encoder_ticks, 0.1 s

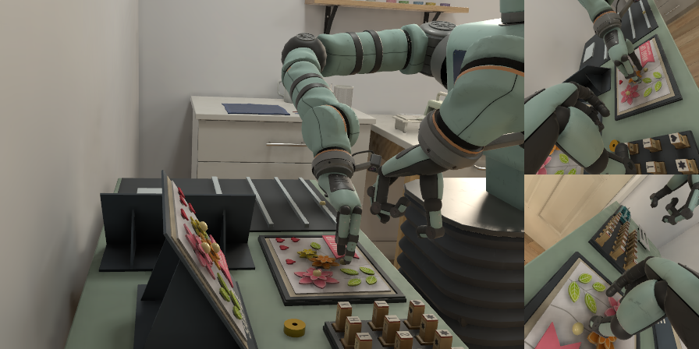R joints 97 19 -92 91 78 -30 28, 405 195 839, 2 16 -99, 10 98 16, 18, tips 13 18 104, 13 62 105, 5 37 61. L joints 62 114 -67 119 150 -51 -47, 398 360 935, 0 0 -100, -47 88 0, 25, tips 13 -13 91, 13 -65 92, 6 -36 63. Torso joints 194. Base. Camera 658 920 1152, -17 -95 -26, -99 16 5
3152,2259,1003,3086,2937,1705,2363,18,13,18,104,13,62,105,5,37,61,2757,3348,1287,3405,3758,1473,1514,25,13,-13,91,13,-65,92,6,-36,63,194,0,0,2048

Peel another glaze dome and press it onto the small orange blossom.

3151,2257,998,3079,2946,1721,2337,13,13,23,103,13,55,104,5,36,59,2757,3348,1287,3405,3758,1473,1514,26,13,-13,91,13,-65,92,6,-36,63,194,0,0,2048
